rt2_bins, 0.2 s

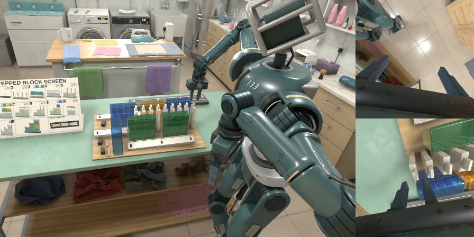R 246 -440 205, 3 -14 -99, 97 25 0, 29. L 238 302 373, 0 -1 -100, 57 82 -1, 110. Base. Camera 405 817 855, -5 -85 -53, -100 1 7

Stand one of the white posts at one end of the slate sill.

0 128 128 127 127 128 127 187 128 128 128 128 128 128 0 128 128 128
